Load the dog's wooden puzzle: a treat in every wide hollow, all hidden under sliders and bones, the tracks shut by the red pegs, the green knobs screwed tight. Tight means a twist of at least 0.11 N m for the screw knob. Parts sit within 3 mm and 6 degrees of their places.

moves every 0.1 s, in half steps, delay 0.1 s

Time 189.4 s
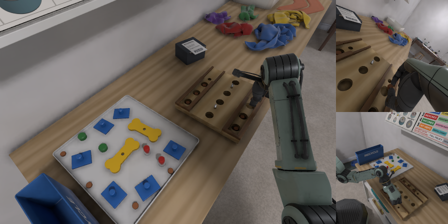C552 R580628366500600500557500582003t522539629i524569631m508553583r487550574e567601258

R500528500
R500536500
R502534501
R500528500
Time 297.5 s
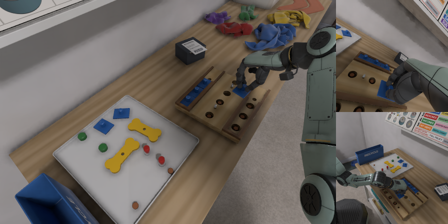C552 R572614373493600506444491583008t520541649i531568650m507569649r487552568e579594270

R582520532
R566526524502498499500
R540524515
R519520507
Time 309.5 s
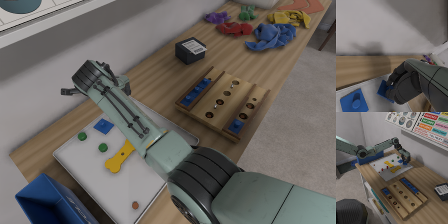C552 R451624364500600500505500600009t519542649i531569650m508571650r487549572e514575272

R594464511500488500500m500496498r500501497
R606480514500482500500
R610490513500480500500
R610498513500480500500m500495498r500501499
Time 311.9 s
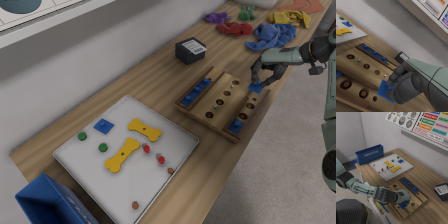C552 R588618380492599506430490570008t519542649i531568650m508571650r487551568e590584280

R514518502
hold
hold
hold
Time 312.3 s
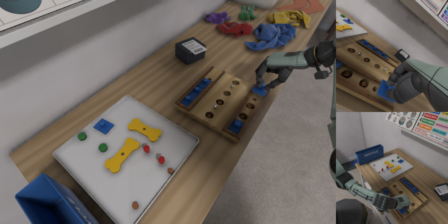C552 R593622380492599506430490570008t519542649i531568650m508571650r487551568e592583281

hold
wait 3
R500508500502498501500
R498518501
R498522501
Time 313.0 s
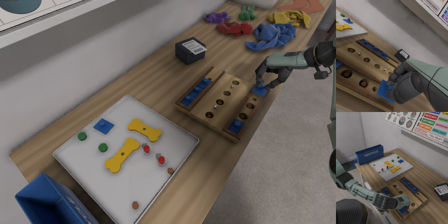C552 R593622381492599507429489570008t519542649i531568650m508571650r487551568e592583280

R498520501
R500514500
R500508500
R502504499
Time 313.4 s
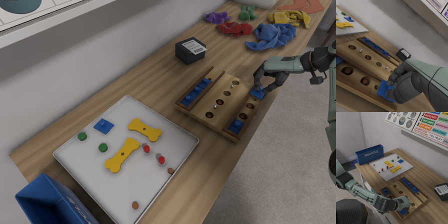C552 R592627381492599507429489569008t519542649i531568650m508571650r487551568e592583280

R502502499499500498500
R500504500496500493500
R495504503494500490500
R495506503492500490500
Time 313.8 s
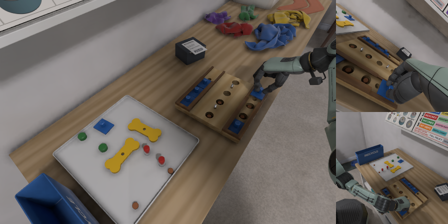C552 R593628381494600505429492570008t519542649i531569650m508571650r487551568e591583280

R495506503492500492500
R495504503495500495500t502509497
hold
hold
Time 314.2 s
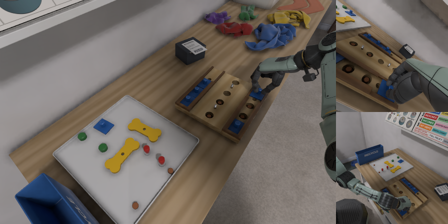C552 R592629381500600500428500570008t519542649i531568650m508571650r487551568e590582283

hold
R494500490
R487500480
R472500466
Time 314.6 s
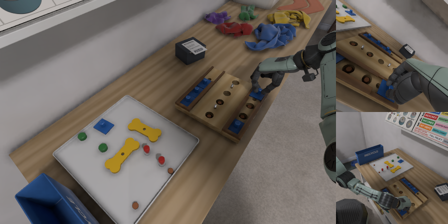C552 R591629381500600500428500570008t520542649i531569650m508571650r487551568e589582282

R461500452
R452502440
R449500435
R447500434
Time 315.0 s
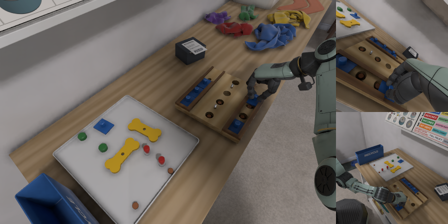C552 R583629371500600501429500570008t520542649i531568650m508571650r487551568e584591273

R449502437
R457502445
R466500456
R477502471
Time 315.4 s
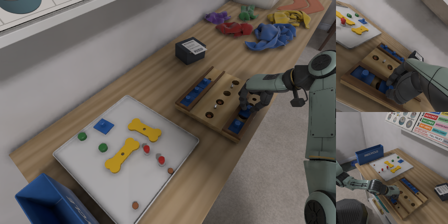C552 R573629357500600501429499570008t520542649i531568650m508571650r487551568e578599260

R486502484
R494500492
hold
hold
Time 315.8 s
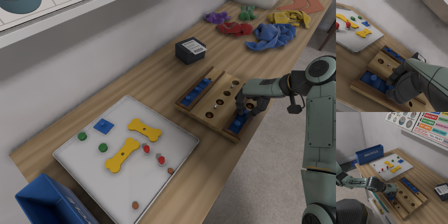C552 R569629353500600501429500570008t520542649i531568650m508571650r487551568e576601256

hold
Rt500505499i499498500m500497499
Rt499500500i500499500m500499500
Rt500499500i500501500m500501500
hold
Rt500499500i500502500m500502500
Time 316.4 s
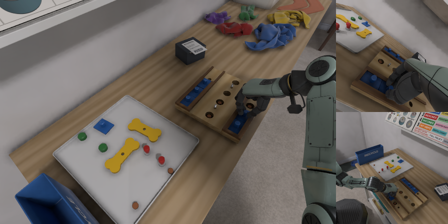C552 R569629353500600500428500570011t519541649i531569650m508572650r487551568e576601256

hold
Rt500495500i500506500m500505500r500500501
Rt500494500i500508500m500506500r500498505
Ri500506500m500505500r500499506
Rm500502500r500499506
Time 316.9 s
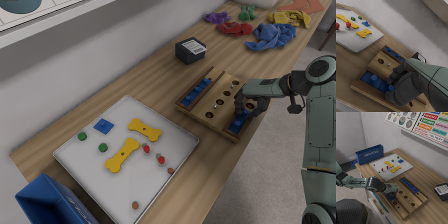C552 R569629353500600500428500570022t519536649i531576650m508577650r487550571e576601256

Rt500499500r500499506
Rr500499505
Rm500499500r500499504
hold
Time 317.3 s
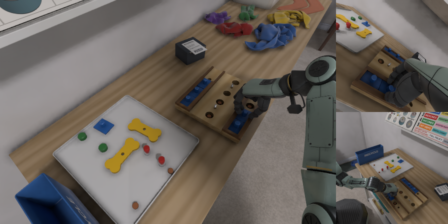C552 R569629353500600500428500570024t519535649i531578650m508578650r487549578e576601256

hold
Rr500500501
R498492499
R494478500
R473464499
R445454498
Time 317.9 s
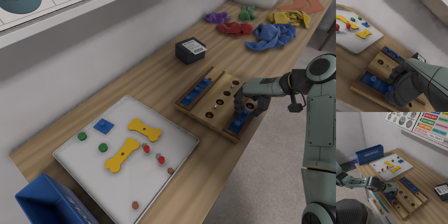C552 R569627353500600500428500570024t519534649i531578650m508578650r487549580e576601257

R418456497500496500500
R402470495500494500500
R398486496500494500500
R396494495499494502500
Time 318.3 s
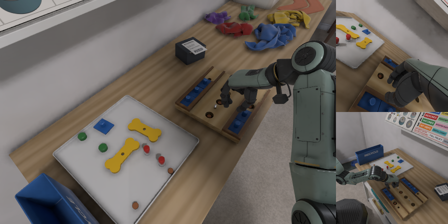C552 R552618352500600500427500568024t519534649i531578650m508578650r487549580e571600259

R396496495499492502500
R396500495500492500500
R396500495500494500500
R394500495501494502500
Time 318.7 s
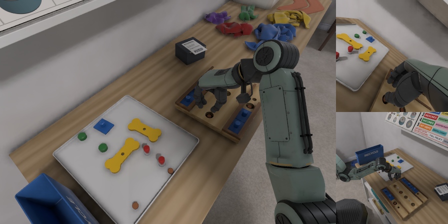C552 R529618351501600500423501564024t519534649i531578650m508578650r487549580e563600260

R394500495501492502500
R395498497501492502500
R395498497499492502500
R396500495499494502500
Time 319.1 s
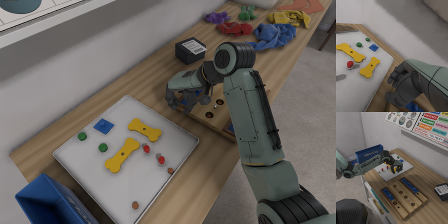C552 R506617350500600500420500560024t519534649i531578650m508578650r487549580e554598262

R396500495502494501500
R394500495502492501500
R394498495501492502500
R396498495501494502500
